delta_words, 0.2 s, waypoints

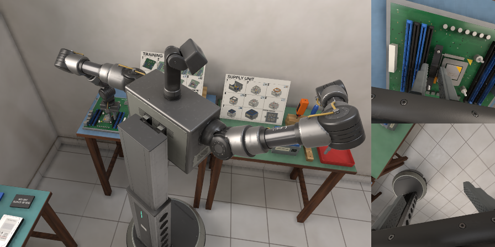R 577 862 724, 0 100 0, 74 0 -67, 110. L -414 1237 1210, 0 100 0, -99 0 13, 20. Base. Camera 2129, 3 73 69, 100 -4 0

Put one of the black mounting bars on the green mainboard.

R right 0 L right 0 cw 1 B500500500
